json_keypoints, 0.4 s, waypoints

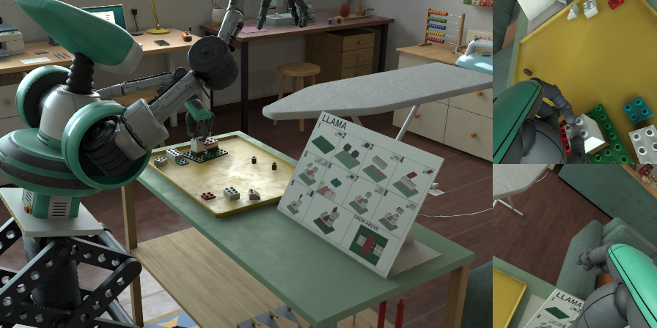R 599 -132 1264, -1 1 -100, 100 -9 -1, 96, tips 15 -12 123, 21 106 124, 4 106 125, -13 107 122, -28 104 102. L 555 256 824, -3 0 -100, -20 98 1, 8, tips 18 -31 106, 19 -63 107, 7 -45 63, -10 -43 55, -22 -41 51. Base. Camera -352 -1435 1536, 50 77 -38, 84 -54 0
{"right": {"points": [599.5, -132.2, 1384.2, 541.1, -126.1, 1264.6, 656.6, -136.9, 1263.9], "thumb": [15.0, -12.0, 123.1], "index": [21.1, 105.6, 124.2], "middle": [4.0, 106.3, 125.3], "ring": [-12.5, 106.7, 121.6], "little": [-28.1, 104.4, 102.2]}, "left": {"points": [558.1, 255.8, 944.0, 551.9, 270.0, 824.2, 557.5, 242.5, 823.9], "thumb": [17.6, -30.6, 106.2], "index": [18.6, -62.5, 106.7], "middle": [6.5, -44.7, 63.0], "ring": [-10.1, -43.1, 55.5], "little": [-21.9, -41.5, 50.7]}, "base": [0.0, 0.0, 0.000]}

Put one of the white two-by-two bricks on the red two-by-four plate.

{"right": {"points": [600.4, -131.8, 1384.5, 542.0, -125.8, 1264.8, 657.5, -136.5, 1264.1]}, "left": {"points": [557.9, 256.3, 946.5, 552.1, 266.7, 826.7, 556.1, 247.0, 826.5], "thumb": [18.4, -39.0, 103.2], "index": [19.7, -54.5, 103.7], "middle": [6.6, -44.8, 62.9], "ring": [-10.3, -43.4, 55.2], "little": [-21.5, -41.5, 50.7]}, "base": [0.1, -0.1, 0.000]}
